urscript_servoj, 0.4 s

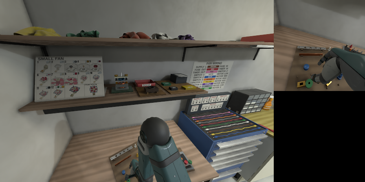R joints -25 36 145 -45 38, 417 203 82, 3 42 -91, 100 -8 0, 23, tips 15 21 125, 15 73 125, 6 44 74. Torso joints 704. Base. Camera 33 169 872, 92 -4 -39, -4 -100 0
servoj([-0.4374, 0.6291, 2.5301, -0.7784, 0.6615])
rq_move(195)
set_thumb([0.015, 0.021, 0.125])
set_index([0.015, 0.073, 0.125])
set_middle([0.006, 0.044, 0.074])
set_torso([0.704])
set_base([0.000, 0.000, 0.0000])

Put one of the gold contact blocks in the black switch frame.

servoj([-0.3571, 0.6748, 2.5317, -0.9088, 0.8267])
rq_move(196)
set_base([0.000, 0.000, -0.0002])
